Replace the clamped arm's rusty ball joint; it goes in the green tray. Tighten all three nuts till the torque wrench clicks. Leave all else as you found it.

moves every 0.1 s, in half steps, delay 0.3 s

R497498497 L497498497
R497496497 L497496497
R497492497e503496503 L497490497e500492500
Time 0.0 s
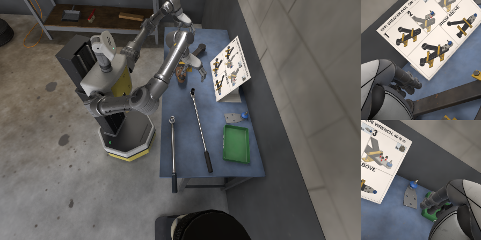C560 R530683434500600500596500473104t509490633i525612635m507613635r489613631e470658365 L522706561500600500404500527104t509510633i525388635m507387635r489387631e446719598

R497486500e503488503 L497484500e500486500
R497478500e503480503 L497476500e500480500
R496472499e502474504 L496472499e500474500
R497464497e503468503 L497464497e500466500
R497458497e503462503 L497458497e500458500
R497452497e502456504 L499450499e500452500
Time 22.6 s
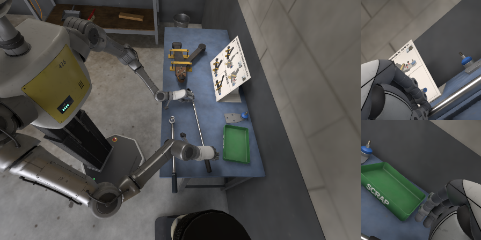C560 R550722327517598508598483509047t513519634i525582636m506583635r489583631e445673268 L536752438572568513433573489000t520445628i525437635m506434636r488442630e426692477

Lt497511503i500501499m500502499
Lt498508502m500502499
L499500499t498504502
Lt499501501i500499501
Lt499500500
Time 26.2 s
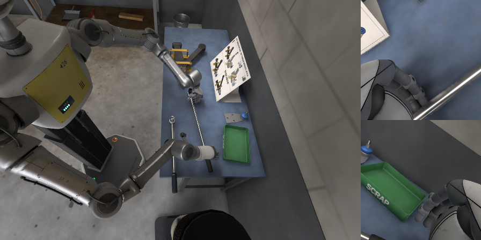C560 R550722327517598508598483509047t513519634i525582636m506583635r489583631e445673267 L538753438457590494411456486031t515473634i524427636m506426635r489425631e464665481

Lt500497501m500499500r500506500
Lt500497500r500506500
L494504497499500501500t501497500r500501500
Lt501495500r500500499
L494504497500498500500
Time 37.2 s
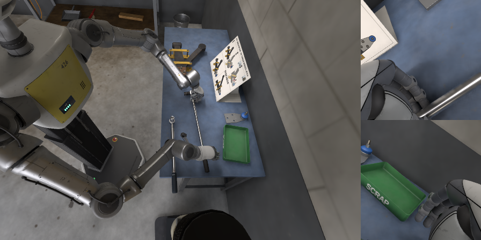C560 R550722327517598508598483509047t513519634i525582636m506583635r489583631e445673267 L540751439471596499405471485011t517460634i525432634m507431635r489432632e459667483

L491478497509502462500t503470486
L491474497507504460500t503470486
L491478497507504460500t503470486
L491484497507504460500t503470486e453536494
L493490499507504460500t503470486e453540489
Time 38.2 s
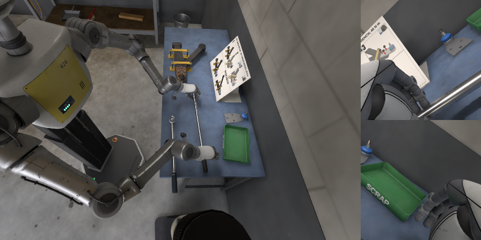C560 R550722327517598508598483509047t513519634i525582636m506583635r489583631e445673267 L540744439539591512409540492012t517461634i525433634m507432634r489433631e433681486

L493500499505504463500t503468485
L493502499503502467500t503468485
L494500500502502474500t503468485
L493502499501502482500t503468485
L496502499500502489500t503468485
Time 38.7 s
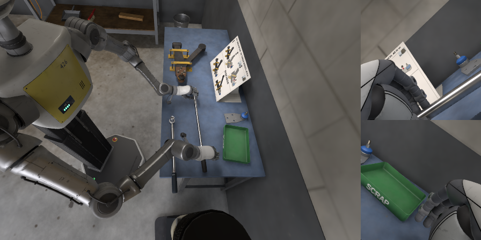C560 R550722327517598508598483509047t513519634i525582636m506583635r489583631e445673267 L541744439567573513426567498012t517461634i525434634m507433634r489433631e425689481

L496502499t503468485
Lt503468485
L497494497499500499500t503468485
Lt503468485
Lt503468485
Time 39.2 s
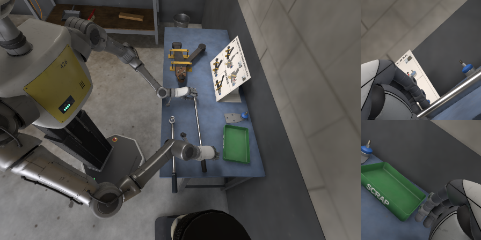C560 R550722327517598508598483509047t513519634i525582636m506583635r489583631e445673267 L540746439573567512432574499012t517461634i525434634m507433634r489433631e425690480

Lt503468485
R499506499 Lt503468485
R501526501 Lt503468485
R503548503 Lt503468485
R504566504500502500500 Lt503468485
R506576503 Lt503468485
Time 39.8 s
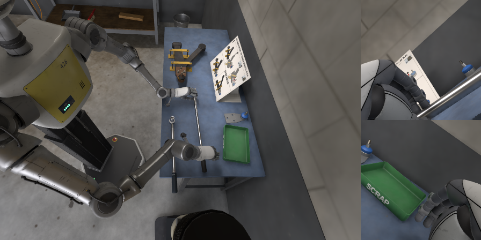C560 R551724327516598508598483509047t513519634i525582636m506583635r489583631e445674269 L540746439573567512433574499012t517461634i524434634m507433634r489433631e425690480

R503582503 Lt503468485
R501580501 Lt503468485
R497572500e497518544 Lt503468485
R496558499 Lt503468485r500505498
R497542497 Lt503468485i498513495m499506497
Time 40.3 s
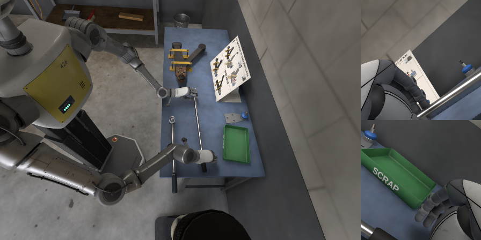C560 R553744328516598508598483508047t513519634i525582636m506583635r489583631e443681279 L541746439573567512433574499012t517461634i524434634m507433634r489433631e425690480

R496526499 Lt503468485
R496510499 Lt503468484
Lt503468484m500506497
Rt500500501 Lt503468484
Lt503468484
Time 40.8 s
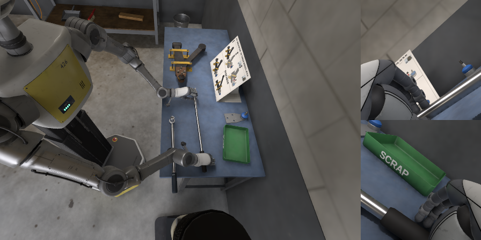C560 R553754328516598508598483508047t513519633i525582636m506583635r489583631e443683285 L540746439573567512433574499012t517461634i524434634m506433634r489433631e425690480

Rt500502501i500497500m500497500r500497500 Lt503468485
R497502497501502499500t501504500i500495500m500495500r500495500 Lt502468485
Rt501505500i500495500m500495500r500495500 Lt502468485
R497504497t501505500i500495500m500495500r500495500 Lt502468485
Rt501505500i500495500m500495500r500495500 Lt502468485
Ri500494500m500495500r500495500 Lt502468485
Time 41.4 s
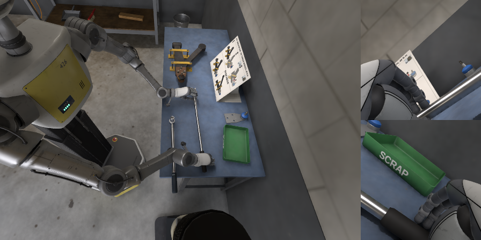C560 R553754328516598509598483507040t514522634i525578636m506579635r489579631e443683285 L540745439573567512433574499012t517461634i524434634m506433634r489434631e425690480

R497504497t501505500i500494500m500495500r500495500 Lt502468485
Rt501504500i500494500m500495500r500495500 Lt502468485r500504499
Rt501505500i500494500m500495500r500495500 Lt502468485
Rt501505500i500494500m500495500r500495500 Lt502468485
Rt501505500i500499500m500495500r500495500 Lt502468485
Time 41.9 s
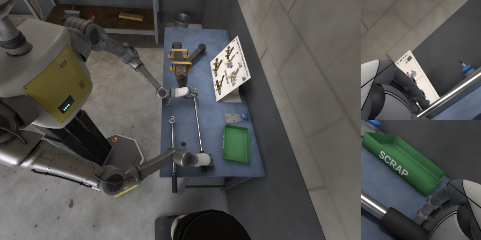C560 R553754328516598509598483507028t515527634i525570636m506571635r489571631e443683286 L540745439573567512433574499012t517461634i524434634m506433634r489434631e425690480

Rt500504499i500496498m500499499r500499500 Lt502468485r500505498
Rt502518495i499489496m500496498r500497499 Lt502468485
Rt503531489i498482493m500493496r500495498 L499500499t501480492i500508497m500503498r500503499
Rt504535486i497480492m500490496r500494498 L499500499499498499500t500496499i500501500m500501500r500501500
Rt503534487i497480492 Lt500501500i500499500m500499500r500499500
Rt503533487i497479492m499490496r500494498 L496498499500500500500
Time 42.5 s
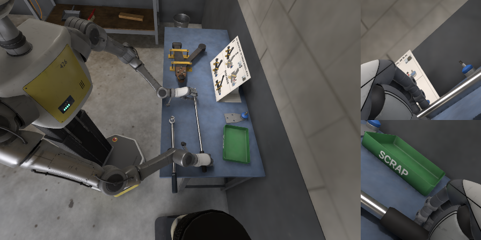C560 R553754328516598509598483507021t515530634i525567635m506568635r489568632e443684286 L541746439573567512433574499012t517461634i524434634m506433634r489433631e425690480

Rt503533487 L496498499503502500500t500501500i500499500m500499500r500499500
Rt503533487 Lr500499500
Rt503533487m500490496 L500498500499498507500t499504500i500496500m500496500r500495500
Rt503533487 L504496501495496528500t499508499i500492500m500494500r500493500e502494507
Rt503533487 L509492503493496548500t499508500i500491501m500494501r500492500
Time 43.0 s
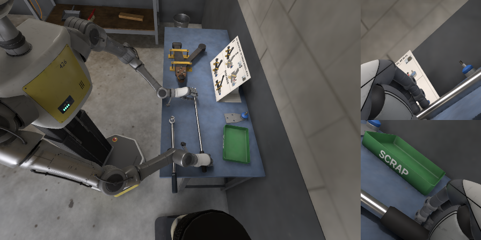C560 R553754328516598508598483507020t515531634i526566635m506567635r489568632e443684286 L540746439574567512433574499016t516464634i524431634m506431634r489432631e426690480

Rt503533488 L510490501493496560500i501495501m500497501r499494500e536464526
Rt503532488 L510494498493496565500i501500501e569444532
Rt503532488 L510498501495496567500m500501500r499499500e594426534
Rt503533487 L509500503495496567500i500503500m500502500r500501500
Rt503533487 L509496503495496564500r500503500
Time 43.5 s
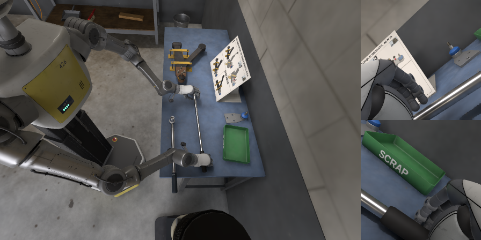C560 R552754328516598509598483507020t515531634i526566636m507567635r489568632e443683286 L542746439541590510410542494032t515472634i525423635m506425635r489422631e432684484

Rt503533487 L506494500495498553500i500502500
Rt503533487r500493498 L501494499497498530500
Rt503533487 Lr500501500
Rt503533487
Rt503533487
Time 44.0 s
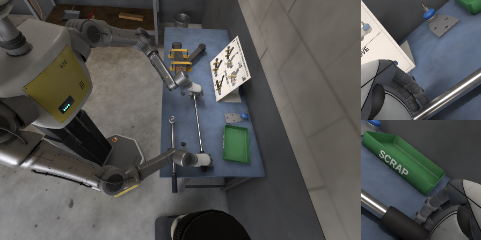C560 R553754328516598509598483507020t515531634i526566636m507567635r489568632e443684286 L542747440496600507400497491030t515472634i525426635m506427635r488425631e451669487

Rt503533487 Lt500498500i500503500m500502500r500502500
Rt503533487 L499498499500502500500t501496500i500505500m500504500r500505500
Rt503533487 Lt501496500i500505500m500505500
Rt503533487 L499498499500500500500t501496500i500505500m500505500r500505500
Rt503533487 Lt501497500i500505500m500505500r500499500
Rt503533487 Lt501497500i500505500m500505500
